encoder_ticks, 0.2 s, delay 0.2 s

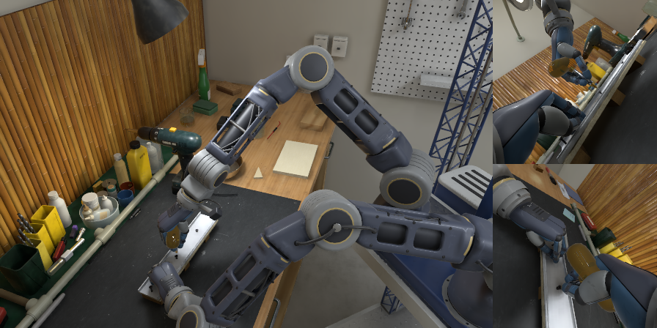R joints 52 44 45 102 -64 16 40, 758 -289 75, -1 7 -100, 99 -10 -2, 0, tips 15 33 103, 18 47 105, 3 37 103, -10 38 101. L joints -32 73 -30 66 125 77 -129, 811 -242 34, 15 -66 -74, -16 72 -68, 0, tips 12 -41 102, 18 -44 106, 4 -43 106, -10 -38 102. Torso joints 528. Camera 866 375 787, -33 -74 -59, -91 42 -1
2638,2551,2557,3211,1315,2236,2506,0,15,33,103,18,47,105,3,37,103,-10,38,101,1684,2875,1705,2798,3473,2923,584,0,12,-41,102,18,-44,106,4,-43,106,-10,-38,102,528

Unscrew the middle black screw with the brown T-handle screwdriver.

2317,2448,2214,3231,1203,2294,3123,0,16,46,98,16,36,101,3,35,102,-9,38,101,1685,2881,1706,2794,3470,2919,587,0,13,-41,102,17,-36,103,4,-40,104,-11,-38,102,527
